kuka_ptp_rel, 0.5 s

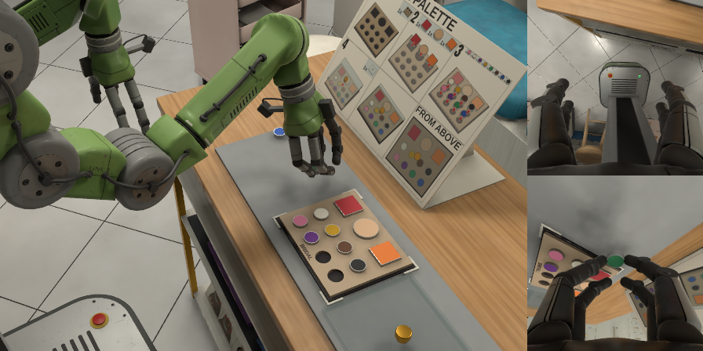R joints -8 5 35 75 112 133 101, 565 -209 70, 19 -29 -94, 85 52 1, 22, tips 18 -18 147, 18 20 147, -18 15 145, -18 -13 145. L joints -26 -57 81 93 109 161 -135, 305 89 110, 0 0 -100, 0 -100 0, 126, tips 18 74 147, 18 -74 147, -18 -74 147, -18 74 147. Torso joints 659. Base. Camera 44 -822 803, 39 61 -69, 84 -55 -2

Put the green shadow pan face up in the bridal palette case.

R: PTP_REL {A1 13.42, A2 -13.10, A3 4.39, A4 12.04, A5 3.19, A6 -0.84, A7 -12.33}
R: GRIP(7.1)
R: SET_middle({middle_x 0.0, middle_y -1.0, middle_z 0.0})
L: PTP_REL {A1 0.01, A2 0.06, A3 0.02, A4 -0.09, A5 0.00, A6 0.01, A7 -0.02}
